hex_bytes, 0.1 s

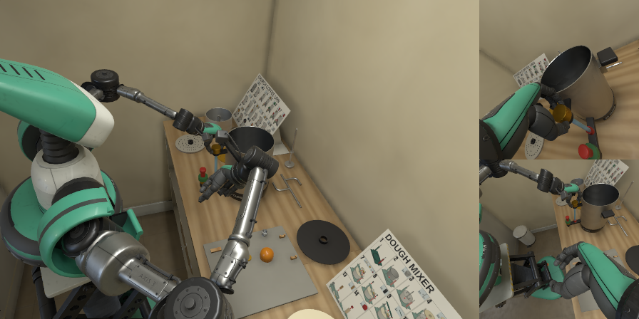R -56 622 597, -67 71 -22, 10 38 92, 29, tips 15 25 124, 24 69 125, 6 69 125, -10 40 66, -21 39 60. L -47 779 1003, 12 99 12, -75 17 -65, 31, tips 16 -23 124, 24 -68 125, 7 -69 125, -10 -40 63, -21 -39 57. Base. Camera 1034, 4 64 77, 100 -6 0

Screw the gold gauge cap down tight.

800800800800800800B128008008008008008008008008008008008008008008007FF8028087F58599EFD5F8008008008008008008008008008008008007FE7FE7F4800800800
